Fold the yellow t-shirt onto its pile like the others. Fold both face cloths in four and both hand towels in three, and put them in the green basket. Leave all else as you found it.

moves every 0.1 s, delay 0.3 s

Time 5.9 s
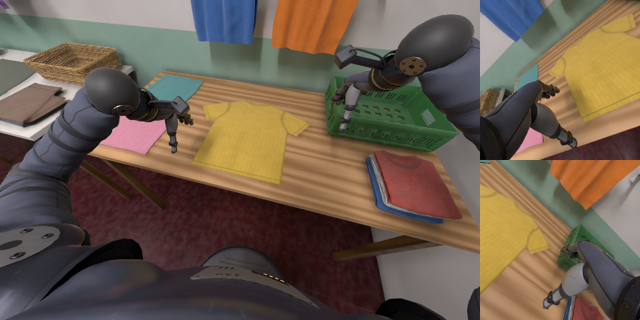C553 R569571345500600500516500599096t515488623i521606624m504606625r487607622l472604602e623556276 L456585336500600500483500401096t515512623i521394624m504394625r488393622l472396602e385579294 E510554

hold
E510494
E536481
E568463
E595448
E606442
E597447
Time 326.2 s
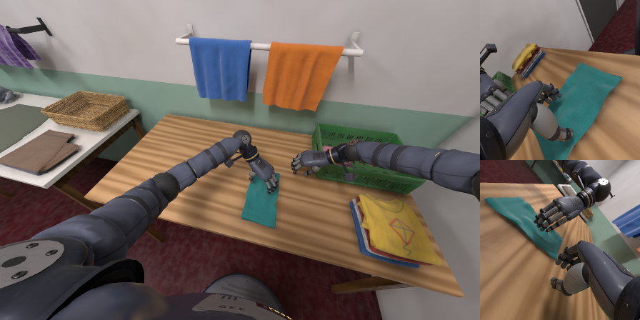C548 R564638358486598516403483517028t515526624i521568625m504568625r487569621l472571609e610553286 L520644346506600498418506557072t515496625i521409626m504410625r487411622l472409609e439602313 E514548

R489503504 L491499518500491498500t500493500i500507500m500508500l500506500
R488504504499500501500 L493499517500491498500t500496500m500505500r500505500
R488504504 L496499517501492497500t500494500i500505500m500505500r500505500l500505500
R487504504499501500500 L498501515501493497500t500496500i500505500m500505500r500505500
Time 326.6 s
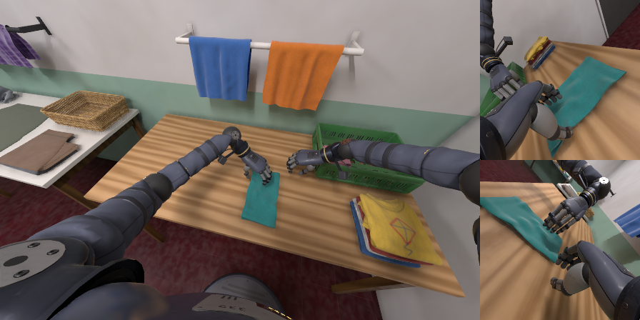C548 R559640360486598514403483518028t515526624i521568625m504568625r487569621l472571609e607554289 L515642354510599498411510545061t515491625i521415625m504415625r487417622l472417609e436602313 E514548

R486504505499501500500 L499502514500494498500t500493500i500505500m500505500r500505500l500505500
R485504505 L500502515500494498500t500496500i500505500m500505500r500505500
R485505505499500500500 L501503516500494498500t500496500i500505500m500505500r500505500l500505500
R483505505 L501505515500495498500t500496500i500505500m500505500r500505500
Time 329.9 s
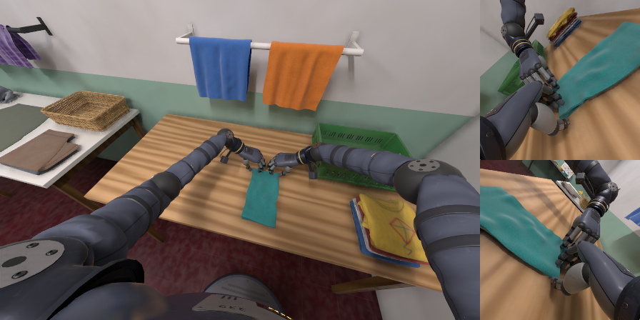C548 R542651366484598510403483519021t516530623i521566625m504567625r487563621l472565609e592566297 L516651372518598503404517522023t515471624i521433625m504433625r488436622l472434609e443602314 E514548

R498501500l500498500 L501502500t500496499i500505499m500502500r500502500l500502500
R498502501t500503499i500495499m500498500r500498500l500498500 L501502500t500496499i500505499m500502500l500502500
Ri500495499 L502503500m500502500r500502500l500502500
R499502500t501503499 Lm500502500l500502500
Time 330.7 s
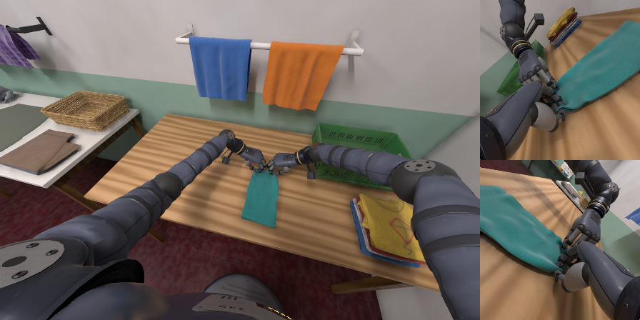C548 R540652366484598511403482519005t516541621i521561624m504561624r487560621l472562609e590566297 L518651372519598503404517522003t516458620i521440624m504439624r488439622l472438609e444602314 E514548

Lt500496499m500502500r500502500l500501500
Li500505499l500502500
Rt501506498m500499500r500499500 Lt500495499m500502500r500502500
R500501499500500499500i500494498l500499500 L500501500501500500500i500506499
R500496499502500499500 L499497500503500500500m500503499r500501500l501501500
R500490497504500499500m500499500 L498491498505499499500t500494498i500507498r500502500l501502500
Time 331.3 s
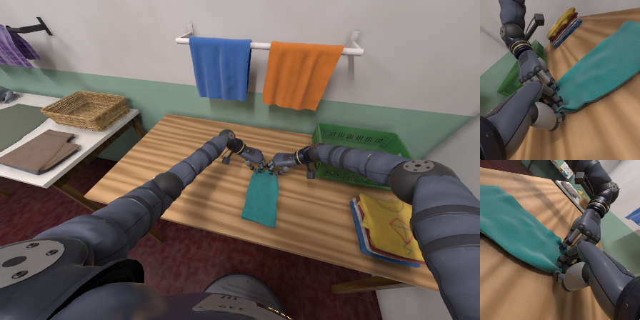C548 R540652367484598511404482519003t516541621i521560624m504559624r487558621l472560609e590566297 L518651372519598503404518522002t516457621i521441624m504440624r488442622l472440609e444602314 E514548

R500482495507500498500 L497484495506499499500t500493498m500503499
R499478492508500497500r500499500 L497480493508500498500i499507498m500503500
R499479491509500497500t500506498m500499500 L497479491510500498500r500501500l500501500
R499481490511500498500 L497482490511500498500t500493497i499508497m500503499r500501500
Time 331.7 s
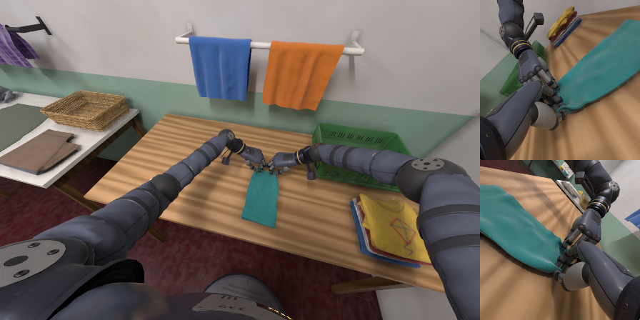C548 R540649365486598515403483519003t516542621i521560624m504559624r487557621l472559609e595561295 L517648370519598509404517522001t516457622i521441625m504442624r488444622l473442609e438603311 E514548

R498483488512499498500l500499500 L497483488512500497500t501492497m500503499r500502500l500502500
R497484485513499497500t500507498m500498500 L497484485512500497500
R496485483513500497500 L496485483513500497500i500508498
R496487484511500498500 L496487484512500497500
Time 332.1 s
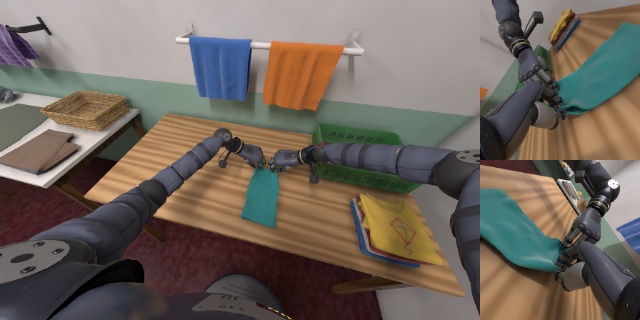C548 R540640362489595530403484516002t516542621i521560624m504559624r487556621l472559609e605552290 L516640367522595524404516525000t516457622i521441625m504443624r488446622l473443609e429606307 E514548

R497491488508500498500i499493498m500498499r500499500 L497491488508500498500
R499496493505500499500i499492498l500499500 L499496493504500498500t501491497i499509497m500503499
R500499497 L500499498502500499500
Rt501508497 Lr500501500l500501500
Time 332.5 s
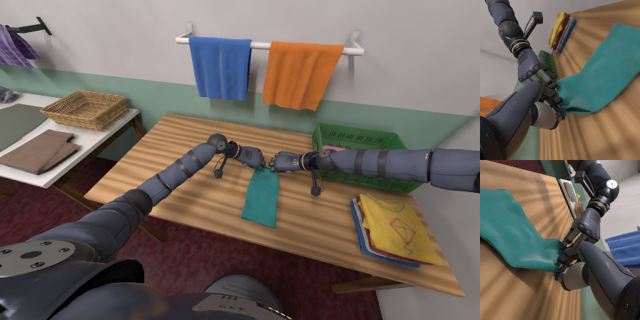C548 R539633356493588547402485513002t516542622i521560624m504558625r487556621l472558609e611547285 L515633361526588541405515527000t516457622i521442625m504443624r488447622l473445609e420609302 E514548

R500500500m500498499r500499500 Lt501490496
Lm501503499
hold
hold
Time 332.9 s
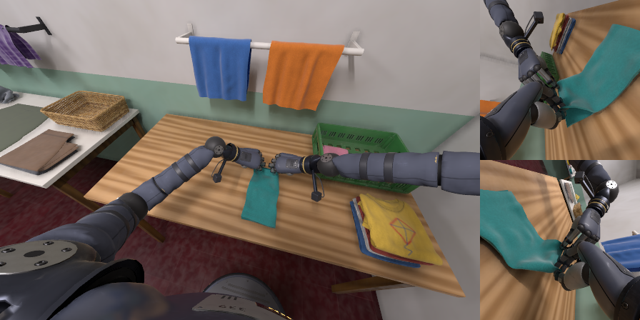C548 R538632355493586550402485512002t516542622i521559625m504558624r487555621l472557609e612547284 L515632360526586544405515528000t516457623i521442625m504444624r488447622l473445609e419609300 E514548

hold
hold
R501503505497500501500 L501503504497500501500
R503506510494499504500 L502506509493500502500
R504511515490499506500 L503510514489501503500
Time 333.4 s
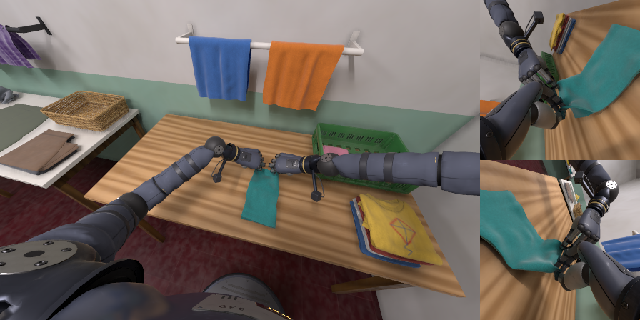C548 R538632355493587550402485512002t516542622i521559625m504558624r487554621l472557609e612547284 L515633360526586543405515528000t516457622i520442625m504444625r488448622l473446609e420609300 E514548

R506515518487499508500 L504514517486501504500
R505517517487498509500 L504516518485500505500
R504518515487498509500 L503518516485500505500
R504519513489498511500 L502520513487500505500
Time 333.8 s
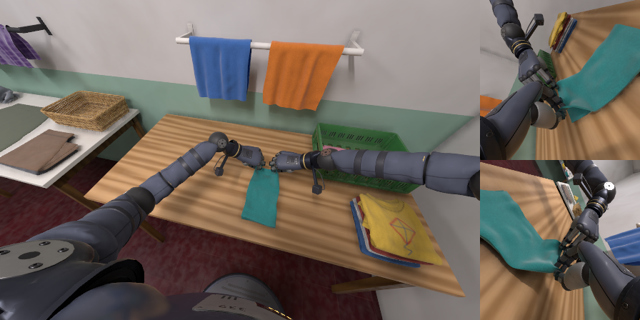C548 R540637360485592536403479514002t516542622i521559625m504558624r487554621l472557609e608555287 L516637365523593529405515526000t516457622i520442625m504444625r488448622l473446609e427606306 E514548

R504520510491499512500 L501521511489499506500
R503517506493499510500 L501518508492499506500
R502511504496499506500 L500512504495500504500
R501505502498500503500 L499505502498500502500
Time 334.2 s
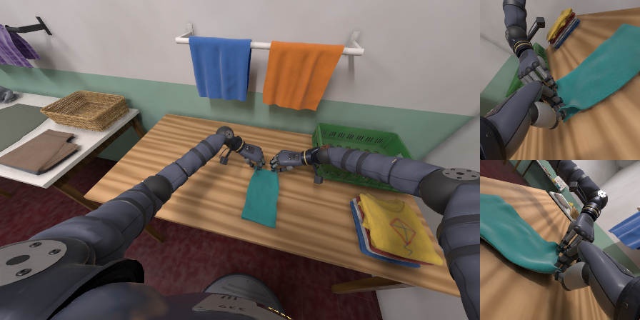C548 R541646365469593519407466516001t516542622i521560625m504558624r487554621l472557609e599569291 L516646370516598509404513523000t516457622i520442625m504444625r488448622l473446609e439602313 E514548

L499501500
hold
hold
R501501500 L497500501i500509497
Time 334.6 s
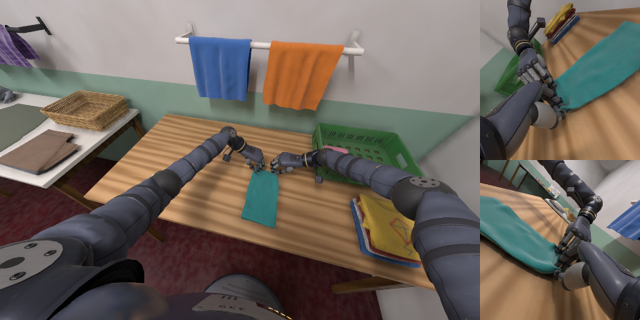C548 R541649366463592514409461517001t516542622i521560625m504558624r487554621l472557609e595575292 L516650372512599504403511522000t516457622i520442625m504444624r488448622l473446609e443600315 E514548

L494499501t500497499i500504499m500498500r500496500l499496501
L495494500t499510501i500495500m500491501r500492500l498489501
L498490500t499518502i500489500m500487501r500482500l500488500
Lt499519502i500489500m500489501r500486500l501488499
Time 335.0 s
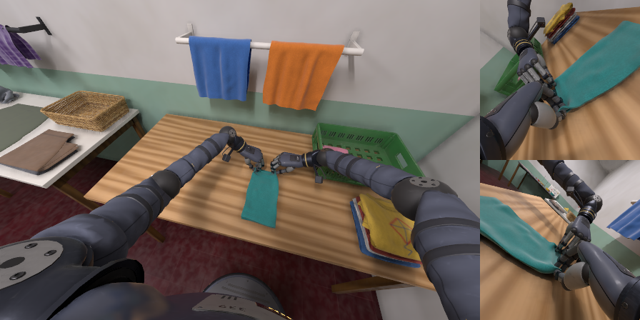C548 R541649366463592515409461517001t516543622i521560625m504558624r487554621l472557609e595575292 L515649372512599504403511522000t516457623i521441626m504444625r488447622l473445609e442600314 E514548

L500497500t500511501r500491500l501492499
Lr500497500l500494500
hold
Li500501500l500499500
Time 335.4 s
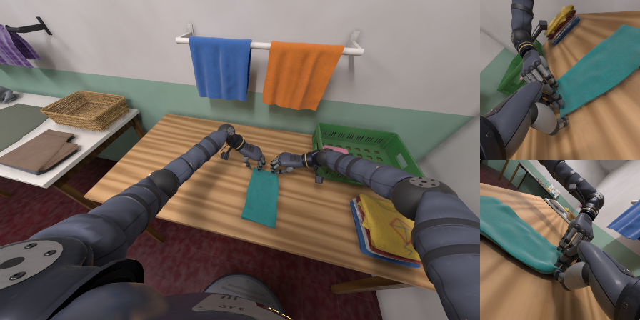C548 R541649366463592515409461517001t516543622i521560625m504558624r487554621l472557609e595575292 L514647372512599504403510522030t515475625i521430626m504431626r488431622l473430609e441600315 E514548

R500499500500500502500 L502500500
R500499500501500504500 L504499499t500498500m500501500r500502500l500502500
R501500500501500506500 L507499499500500499500i500501500
R502499499502499507500 L509500498
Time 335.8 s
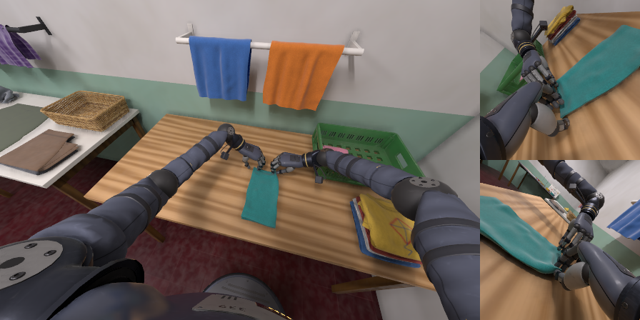C548 R541649366462591515410460517001t516543622i521560625m504558624r487554621l472557609e595575292 L515647372512599504403511522031t515476624i521430626m504430626r488430622l472428609e441600315 E514548

R502499499502499507500m500497499 L511500498i500501500m500501500
R502499500501500507500 L511501498
R501500500501500505500 L510504498500500501500
R500500500501500503500 L508506498501500502500
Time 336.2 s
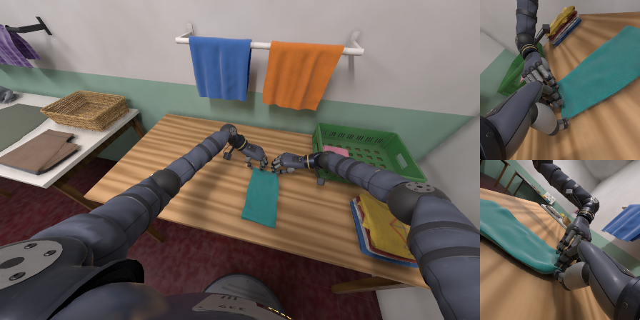C548 R541648366453587516414451515001t516543622i521560625m504558624r487554621l472557609e594579291 L519646371513599504403511522028t515474624i521431626m504431626r488431622l472430609e443600315 E514548

R501503499500500502500 L505507500
L503507501500500501500
L502505501
hold
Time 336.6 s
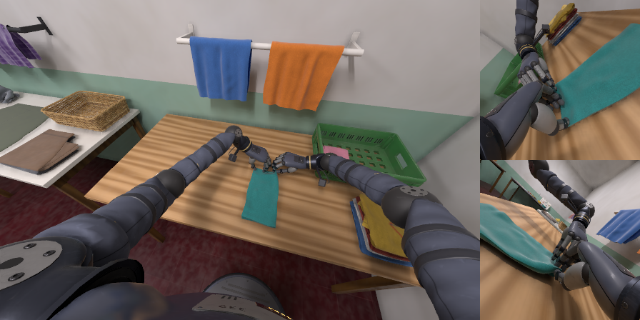C548 R542647367448584518417446514001t516543621i521560625m504558624r487554621l472557609e593582292 L522648371511599505403510522027t515475625i521432626m504432626r488431622l472430609e447600316 E514548

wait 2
L502502502m499500499
L503503503
L504503504
Ri500491497
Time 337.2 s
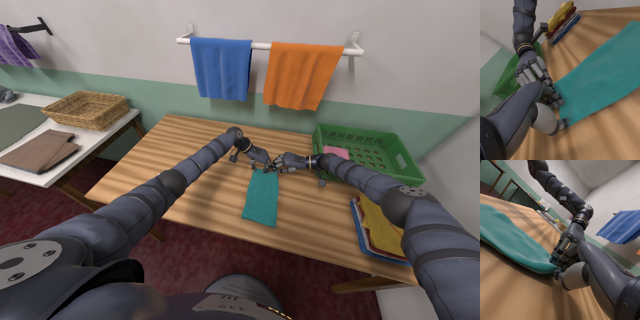C548 R542647367448584518417446514001t516543622i521560625m504558624r487554621l472557609e593582292 L522649371511599505403509522027t515474625i521432626m504432625r488431622l472430609e448600316 E514548

Rl500499500
Lm500498501
hold
R502503499499499499500
R502500498499499498500 Lm500498500
R502495498499500497500
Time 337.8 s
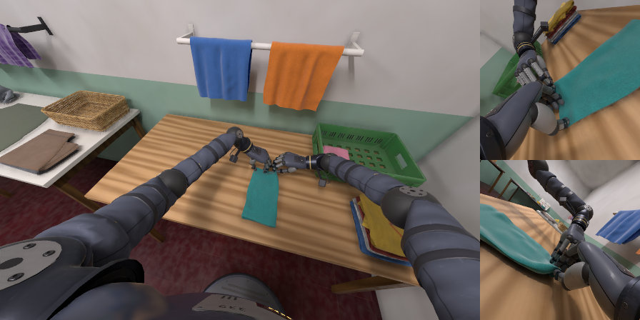C548 R542647367448584518417446514001t516543622i522560625m504557624r487554621l472556609e593582292 L523650372511599505403509522027t515474624i521432626m504433625r488431622l472430609e449600316 E514548

R501491498499500496500 Lm500498500
R499493498 L499500499
R499497499 Li500501500
hold
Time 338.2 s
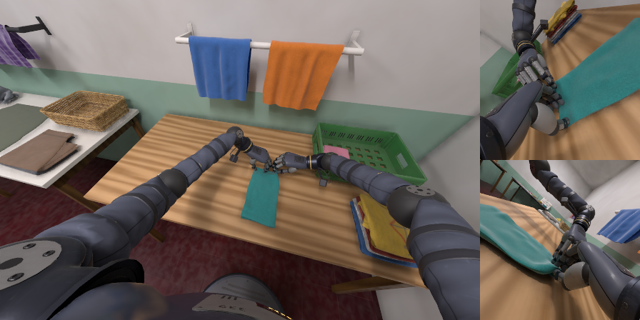C548 R542646365451585517416449514001t516543622i522560625m504557624r487554621l472556609e596578290 L522650371511599505403509522027t515474624i521432626m504432625r488431622l472430609e447599315 E514548

hold
hold
Lm500501500
L500502500i501502499
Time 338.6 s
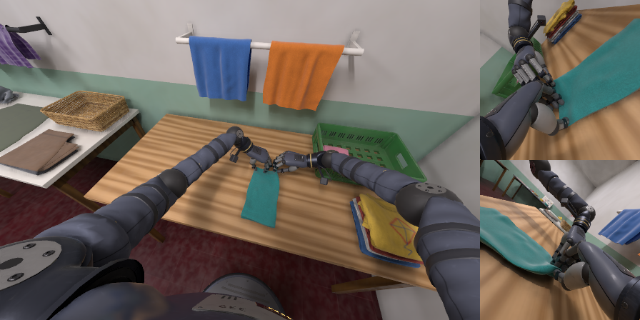C548 R542645365452586516415450514001t516543622i522560625m504556624r487554621l472556609e597577290 L523650371511599505403509522027t515474624i521432626m504431625r488431622l472430609e448599315 E514548

L500503500
Lt500501500
Lt500497500i499501500r500506500l500506500
L500503500t501491498i499504499m500502499
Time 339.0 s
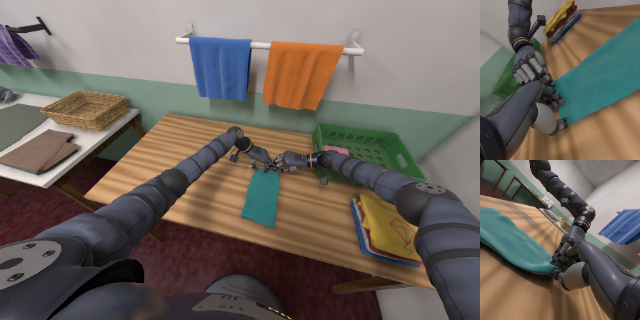C548 R542645365452586516415450514001t516543622i522560625m504557624r487554621l472556609e597577290 L523650371511599505403509522026t515474624i521432625m504432625r488431622l472430609e448600315 E514548

Lt501486497i499507499m500504499
Lt501486496i500508498m500504499
Lm500503499r500501500l500501500
L500502500t501495499m500503500r500502500l500502500
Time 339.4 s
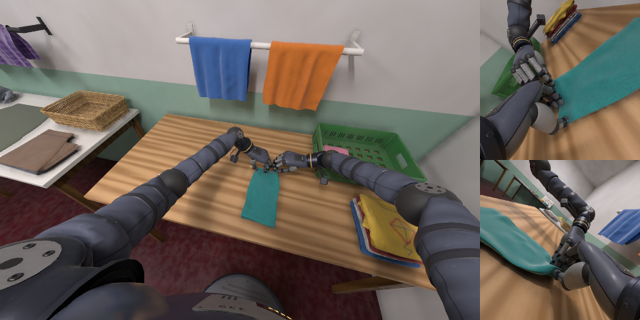C548 R542645365452586516415450514001t516543622i522560625m504557624r487554621l472556609e597577290 L523650371510599505403509522017t515466623i521435625m504434625r488437622l472435609e448600315 E514548

Lt500501500i500502500m500502500
L499502500t500503502i500500501m500501501r500502500l500502500
Lt500504502r500502500l500502500
L499503500t500505502
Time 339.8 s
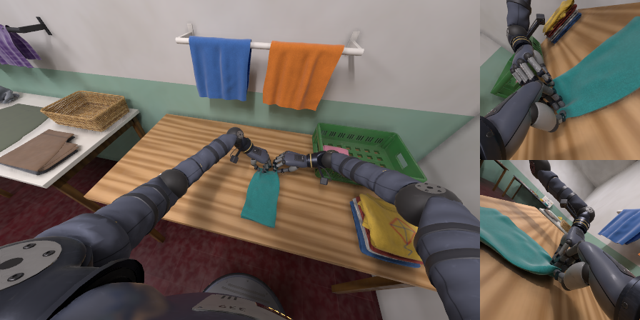C548 R542645365452586516415450514001t516543622i522559625m504557624r487554621l472556609e597577290 L523651371511599505403509522007t516460621i521439624m504437624r488439622l472437609e448600315 E514548

Lr500502500l500502500
hold
Lt500504501
Lt500505502i500499501r500498500l500498500
Li500498501r500499500l501500500
Lt500499500i500501500m500501500r500501500
Lt501492498i500505499m500504499l500502500
Lt501489497i500507498m500505499
Lr500501500
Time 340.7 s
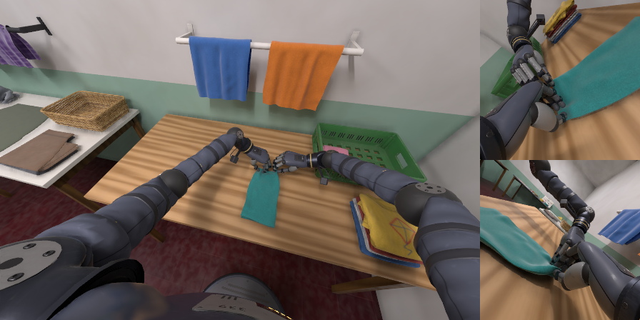C548 R542645365452586516415450514001t516543622i522559625m504557624r487554621l472556609e597577290 L523651371511599505403509522009t515462623i521439625m504437625r488441622l473439609e448600315 E514548

Lt501492497i499507498m500503499r500502500l500501500
Lm500503499l500502500
Li499508498
Lr500501500
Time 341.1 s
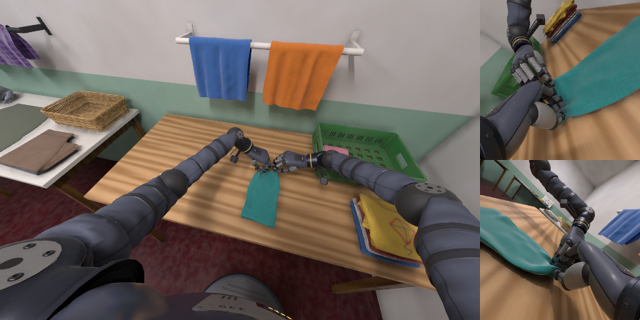C548 R542645365452586516415450514001t516543622i522560625m504557624r487554621l472556609e597577290 L523651371511599505403509522001t516456622i521440625m504441624r488443622l472441609e448600315 E514548

hold
L499504501
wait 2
R500498501501500497500 L497499500501499499500
R499496500502501494500 L495494498503500496500
R498493498504502491500 L494488496504500493500
R498490495505501489500 L494482494505500492500
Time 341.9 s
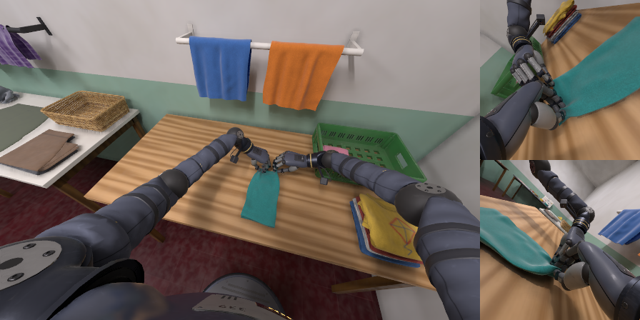C548 R542645365453587517414450514001t516542622i522559625m504557624r487554621l472556609e598576290 L523651371511599505403510522001t515457622i521440625m504442624r488445622l472443609e447600315 E514548

R498488493508501491500 L495480491509501492500t501492498
R498488491511501494500 L496481489512501494500
R498488488513500496500 L496483487513500496500m500502500r500501500l500501500
R497487486513500497500 L497484486512500497500t501492497i500509497l500502500
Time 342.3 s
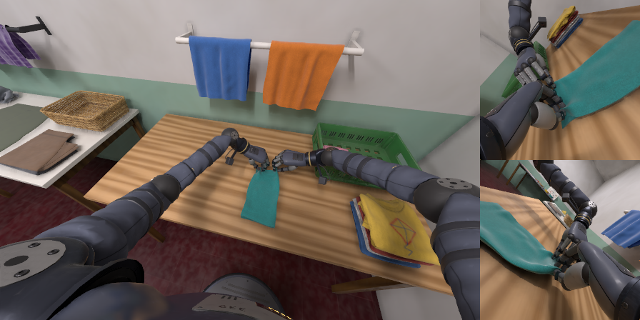C548 R541641364465591524408462513001t516542622i522559625m504557624r487554621l472556609e605568288 L521644369521597513404518523000t515457622i520441625m504443624r488445622l472443609e438605310 E514548

R497488488510500497500 L498488489510500497500m500503499r500502500
R498492491507500498500 L498492493507500498500
R499497495 L499497496
hold
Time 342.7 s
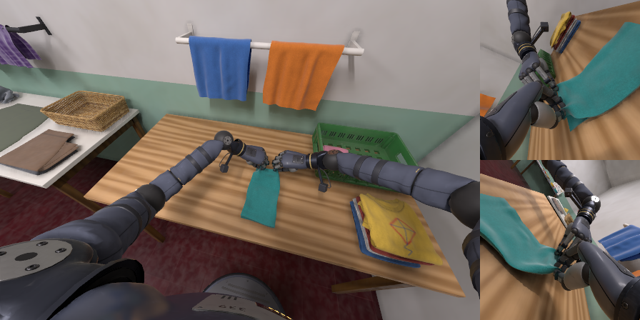C548 R540636360471587541406465507001t516542622i522559625m504557624r487554621l472556609e614564281 L520637364527591531406518527000t515456622i521440625m504443624r488446622l472444609e428608305 E514548

hold
hold
hold
hold
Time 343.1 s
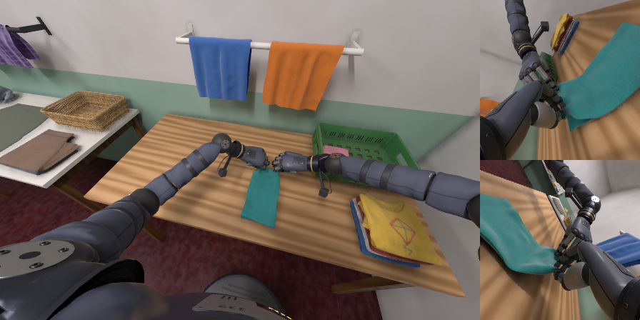C548 R540634358472585545406466505001t516542622i522559625m504557624r487554621l472556609e615564280 L520636363528590535406518528000t515456622i521440625m504444624r488447622l472445609e427609304 E514548

L499499499
L498498499
L498499499
hold
hold
